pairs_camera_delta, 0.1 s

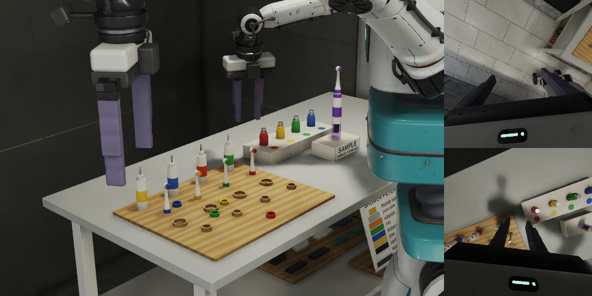R 67 -87 1966, -1 89 45, 96 -12 27, 44. L -127 12 1027, 2 93 36, 17 -36 92, 128. Base. Camera 769, -2 -93 -36

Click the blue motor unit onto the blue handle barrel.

R: position x=-36 y=+12 z=-36 rotation rx=+0.5 ry=+0.0 rz=+0.0 | L: position x=+0 y=+0 z=+0 | base forward=+0 left=+0 turn_left=+0.0
